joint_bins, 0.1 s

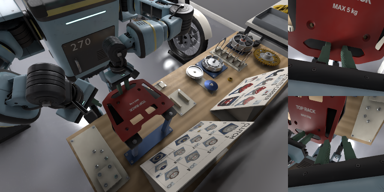R joints 94 45 -64 105 103 -96 39, 431 -169 319, -6 34 -94, 38 -86 -33, 29. L joints 106 13 -93 113 83 -88 100, 364 -9 221, 19 -1 -98, -1 -100 1, 24. Torso joints 503. Base. Camera 717 -216 771, -42 39 -82, 63 77 5

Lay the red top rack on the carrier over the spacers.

128 128 128 128 128 128 128 67 126 129 130 125 133 128 124 0 128 128 128 128
